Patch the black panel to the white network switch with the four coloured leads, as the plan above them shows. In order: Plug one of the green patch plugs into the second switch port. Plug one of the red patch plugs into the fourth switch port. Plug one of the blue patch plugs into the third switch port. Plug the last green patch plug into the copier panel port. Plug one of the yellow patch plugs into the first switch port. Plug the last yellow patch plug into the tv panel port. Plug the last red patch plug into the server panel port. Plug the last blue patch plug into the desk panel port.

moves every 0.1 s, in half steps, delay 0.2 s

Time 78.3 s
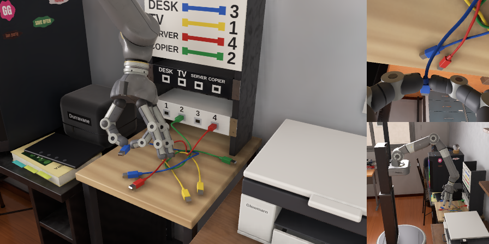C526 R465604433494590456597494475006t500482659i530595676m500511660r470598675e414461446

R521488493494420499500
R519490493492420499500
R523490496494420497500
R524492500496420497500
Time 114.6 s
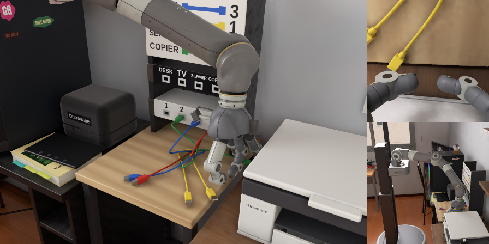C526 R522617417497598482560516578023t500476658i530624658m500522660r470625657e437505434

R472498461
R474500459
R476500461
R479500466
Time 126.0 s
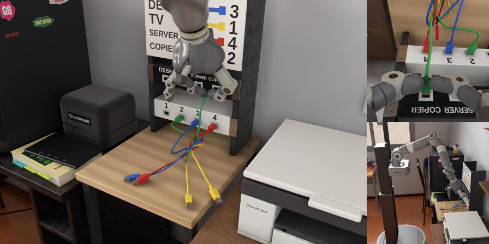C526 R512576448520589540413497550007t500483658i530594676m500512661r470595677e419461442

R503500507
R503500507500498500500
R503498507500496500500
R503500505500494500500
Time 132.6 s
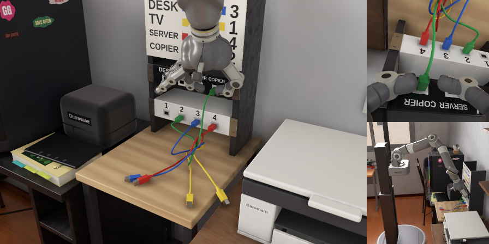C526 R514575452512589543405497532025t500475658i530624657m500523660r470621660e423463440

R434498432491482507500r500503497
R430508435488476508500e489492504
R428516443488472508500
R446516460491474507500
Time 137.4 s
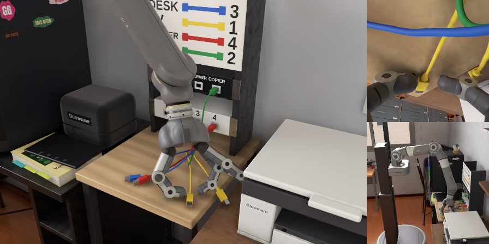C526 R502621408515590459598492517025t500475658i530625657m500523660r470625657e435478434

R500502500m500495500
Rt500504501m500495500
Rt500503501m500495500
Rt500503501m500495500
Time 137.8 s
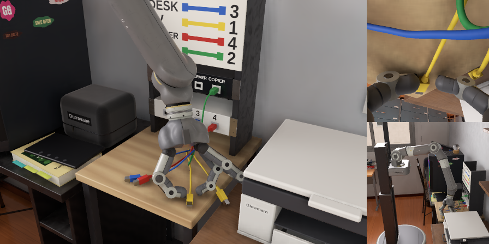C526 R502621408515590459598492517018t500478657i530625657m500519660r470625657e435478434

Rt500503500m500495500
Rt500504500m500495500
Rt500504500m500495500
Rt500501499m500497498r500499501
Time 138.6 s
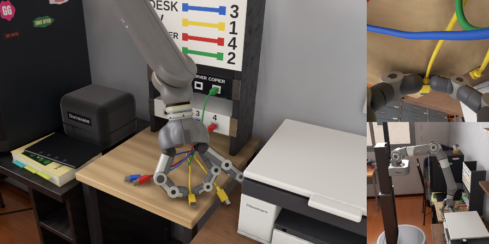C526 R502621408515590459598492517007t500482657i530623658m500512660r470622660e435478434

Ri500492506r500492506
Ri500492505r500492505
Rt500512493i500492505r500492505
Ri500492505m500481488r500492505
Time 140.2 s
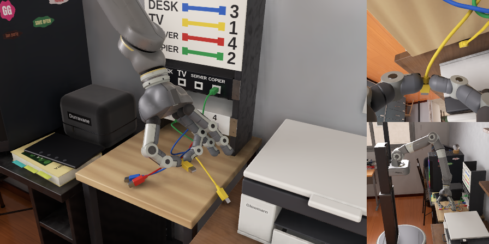C526 R497597407536585461581492558007t500482658i530595676m500512661r470595677e419459441

R462486530500434500500t500510494m500484490
R462492532500432502500t500511493m500483489
R461494536500428502500t500512493m500481488
R463498540501428504500
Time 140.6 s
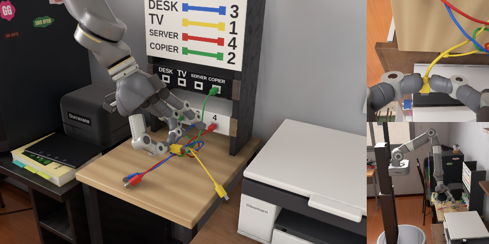C526 R489592413551585484541493591007t500482658i530595676m500512661r470595677e403453449

R463502549501428504500e485518518
R468506559499428504500e494520513
R472510570499428506500e505516505
R475514573497430506500e510514502
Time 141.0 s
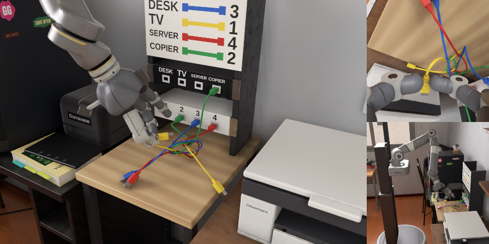C526 R481592423549586512486494599006t500482658i530595676m500512661r470595677e395457455

R480516570497434506500e510516504
R483516574495440503500
R489518577494446501500
R493522576492454499500
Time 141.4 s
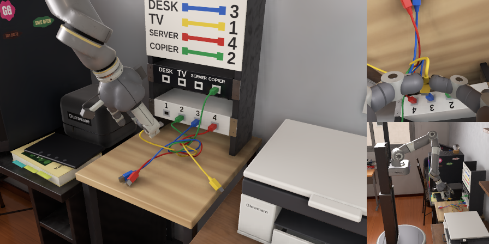C526 R475594440534588532439495579006t500482658i530595676m500512661r470595677e395461457

R500524573490464496500
R507522566492476497500e483530517
R513518557496484497500e489528514
R515514543498492498500t500511494i500499500m500483490r500499500
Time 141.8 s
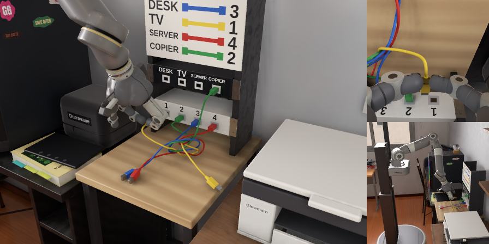C526 R474600457525590535417501556006t500482658i530595676m500512661r470595677e393467460

R517510531t500507495i500498501m500489493
R512506522t500506496m500491495
R508502514
R503500507i500501500
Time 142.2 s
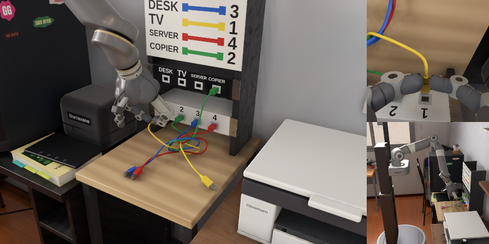C526 R477603465524591535414503551007t500482658i530594677m500512661r470594677e391472462

hold
R500500500
hold
hold
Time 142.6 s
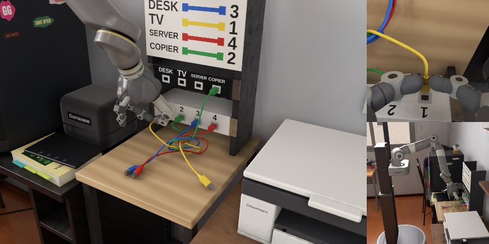C526 R478603467524590535414503551007t500482658i530595677m500512661r470594677e392472462

R502500502504498503500
R503498505503496505500
R505498509503498505500
R506500511
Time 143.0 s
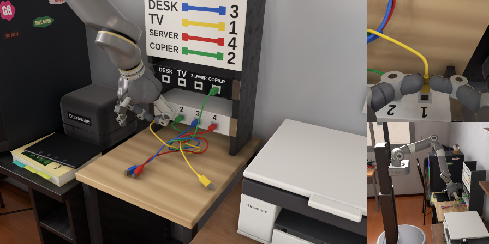C526 R478603467523590537414501551007t500482658i530595677m500512661r470594677e393472462

R507500509
R505500509
R503500509
R503500507
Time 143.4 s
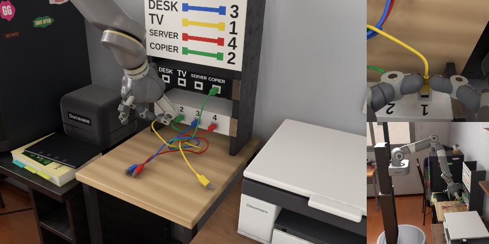C526 R479603469521590538414499550007t500482658i530595677m500512661r470594677e395472461

R503500507500502500500
R503500507500506500500
R503500507500510500500
R503498507500514500500
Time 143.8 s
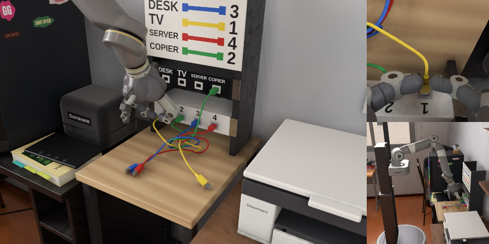C526 R480603471521590537414499551007t500482658i530595677m500512661r470594677e395472461

R505498509500516500500t500508496m500488493r500501500
R507498509500516500500t500509495m500486492e483504507
R507500509500516500500t500510494m500484490e483504507
R509500510500516498500t500511493m500482489
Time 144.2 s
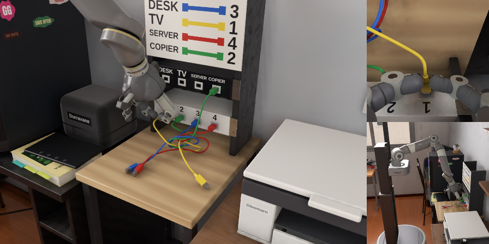C526 R480603472525590535420499560007t500482658i530595677m500512661r470594677e393472462

R510500512t500513492m500480487
R512500510500504500500m500479486
R514498513
R515498517
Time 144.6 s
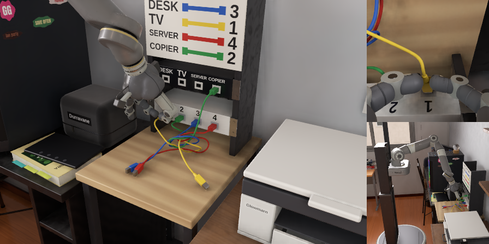C526 R481603473528590533425499566007t500482658i530595677m500512661r470595677e391472463

R515500519
R515500519
hold
hold
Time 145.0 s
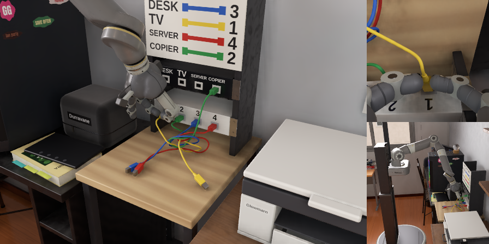C526 R482603474528590532425499567008t500482658i530595677m500513661r470595677e391473463

hold
R509498508
R506498503
R502498498
R501498494t500510494m500483490
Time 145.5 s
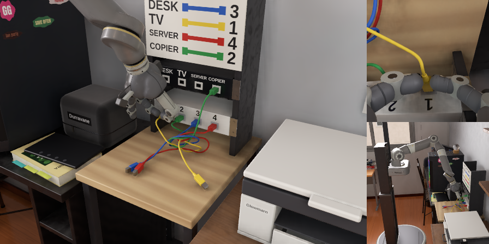C526 R482603474528590533425499567008t500482658i530595677m500513661r470595677e391473463

Rt500503498m500494497
R503500496t500499500m500501500
Rt500497500m500502500
Rt500496500m500504500
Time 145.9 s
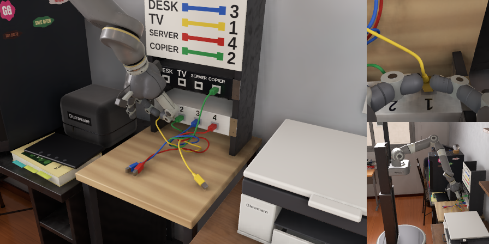C526 R482602474528590533425499567008t500482658i530595677m500513661r470595677e391472463

Rt500495500m500505500
Rt500494500i500515492m500510499r500515492
Rt500497500i500519490m500507499r500522487
Ri500516490r500521486
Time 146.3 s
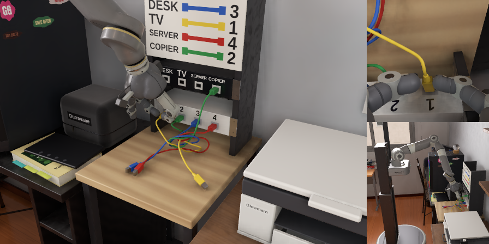C526 R482602473528590533426499567017t500477658i530595676m500517661r470595676e391472462

Ri500513491m500501500r500514490
R498500498i500511491r500509492
R493496491i500509492r500506495
R487492480m500499500
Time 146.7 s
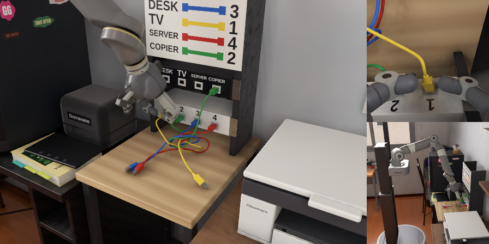C526 R482603473528590532426499567025t500475658i530618663m500523660r470620661e391472462

R477486454500506500500i500503497r500505496
R470482428500514502500i500503497e482470497
R469482409499530504500i500503497r500502498e487470494
R475486396499548506500i500503497e493468491
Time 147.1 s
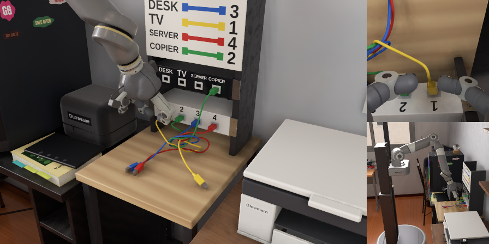C526 R478600466529590531428499569024t500475658i530618663m500522660r470624658e390469462

R485490384501562506500i500504496e507468485
R492492377501572506500e518464479
R506496379501578508500i500506495e540466468
R523500390500580510500e562466458
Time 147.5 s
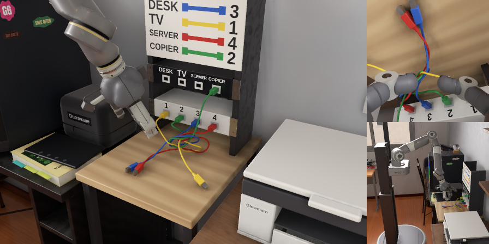C526 R474597441536591519460496592024t500475658i530615665m500522660r470625657e389462460

R536506419500568510500e571470451
R544508447501556508500i500505496e572474447
R546508457501550508500i500505496e572480443
R546506465503544507500i500505496
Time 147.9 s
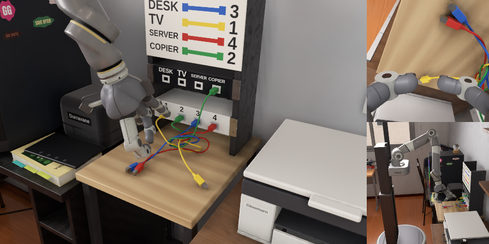C526 R479598420535594501515494599024t500475658i530618663m500522660r470625657e401455451

R543508473503538505500i500504496
R540508478503536505500
R538510480503536505500e513544516
R544512493505538505500e505566533
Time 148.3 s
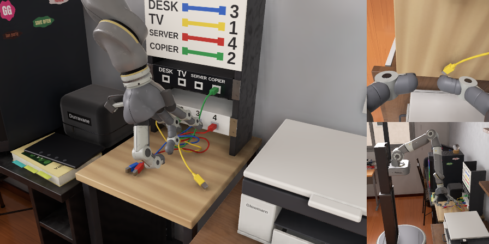C526 R489600413529595492546493589024t500475658i530623658m500522660r470625657e414453442

R551516513507540505500e502578537
R549520533507536505500
R546522550507528505500
R538516551506520503500
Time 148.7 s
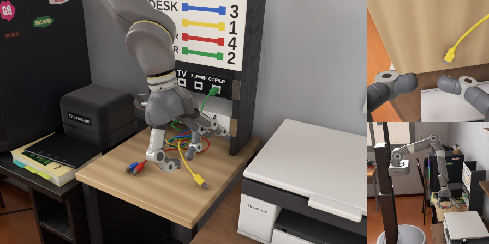C526 R499603413522597489570492571024t500475658i530624657m500522660r470625657e416467447

R524510537504514501500
R511506520
R503502507502502498500
hold
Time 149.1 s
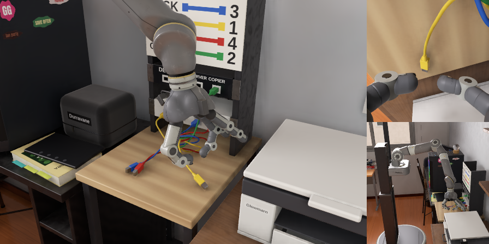C526 R506606422518598489579492561024t500475658i530624657m500522660r470625657e418477449

hold
R500500500
R498510500506500499500
R494526499519498497500
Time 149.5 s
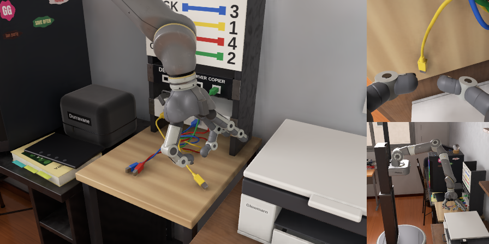C526 R506606423518598490579491560024t500475658i530624657m500522660r470625657e418477449

R494538497523498494500
R497544495521498493500
R500540500517498497500
R502528500
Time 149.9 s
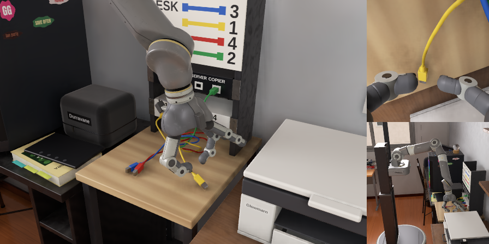C526 R505613423521598502578481559024t500475658i530624657m500522660r470625657e424474444

R502514500502500498500
R500506500
hold
hold
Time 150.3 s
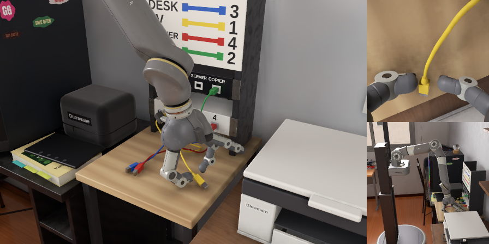C526 R505618423523597508577477559024t500475658i530624657m500522660r470625657e429476439

Rt500505500m500495500
hold
Rt500505500m500495500
Rt500504500m500495500
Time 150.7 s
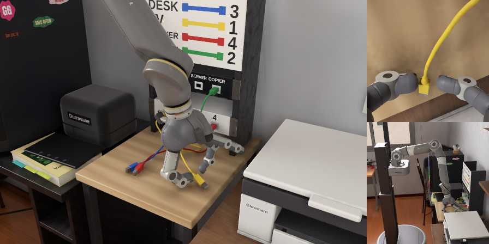C526 R506618423523597508578477559019t500477658i530624657m500520660r470625657e429476439

Rt500503500m500495500
Rt500503500m500495500
Rt500504500m500495500
Rt500504500m500495500
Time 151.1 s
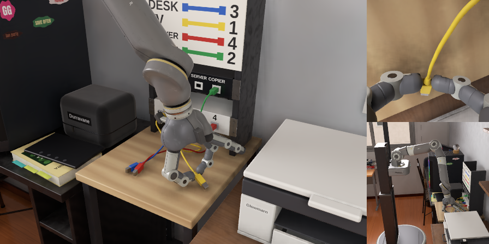C526 R506618423523597508578477559009t500481658i530624657m500514660r470625657e429476439

Rt500502498i500498502m500495497r500498502
Rt500506495i500494505m500488492r500493506
Rt500509493i500493506m500484488
Rt500506496i500492506m500489493r500492506
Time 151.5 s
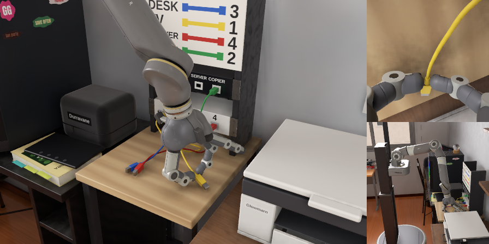C526 R506618423523597508578477559007t500483659i530623658m500512661r470624658e429476439

Rt500505497i500492506m500492495r500492506
Ri500492506r500492506
Ri500492505r500492505
Ri500492505r500492505
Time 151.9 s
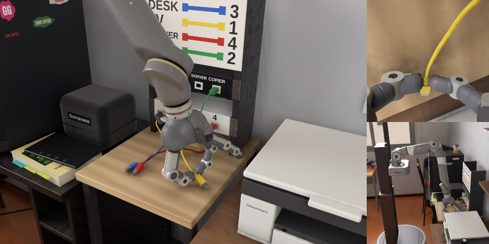C526 R506618423523597508578477559007t500482658i530614666m500512660r470614666e429476439

Ri500492505r500492505
R500496500i500492505r500492505
R498490498500500502500i500492504
R495480495496496501500
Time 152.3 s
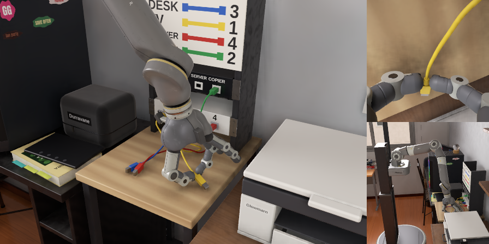C526 R506618423523597508578477559007t500482658i530604672m500512660r470604672e429476439

R489470492490486500500
R478466488483472495500i500497501
R468466482476456488500t500506496m500491494e446480542
R465474482474450483500e429502561
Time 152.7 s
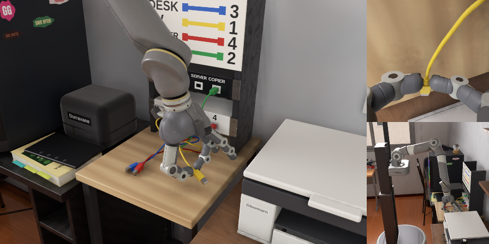C526 R504613421522597504573480566007t500482658i530597675m500512660r470599675e427473440

R468480484479454480500e421526570
R472484485483458481500t500508496m500487493e422538566
R473482489485456481500t500510495m500485491e426542556
R471476501487448480500t500511494m500483490
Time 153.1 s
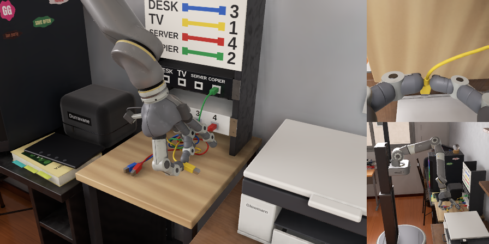C526 R497607417535594498543486589007t500482658i530595676m500512660r470599675e413472452

R473472514489438480500t500512493m500481488
R480468537491430484500m500480488e446536529
R486462560493426491500t500512493e462520518
R487454579496420497500e483492505
